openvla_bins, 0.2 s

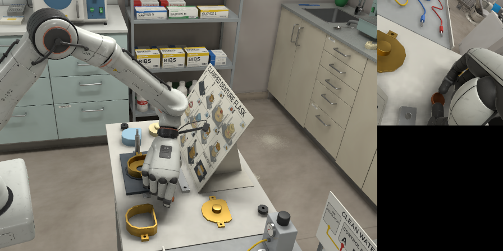R -62 228 1191, -7 87 49, -9 49 -87, 10, tips 24 43 155, 25 86 157, 9 62 93, -14 58 83, -30 58 75. Base. Camera 824, 6 -85 -52

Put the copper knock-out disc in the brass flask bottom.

129 111 119 128 128 128 0 128 128 128 128 128 128 128 128 127 127 128 127 128 128 127 128 128 128
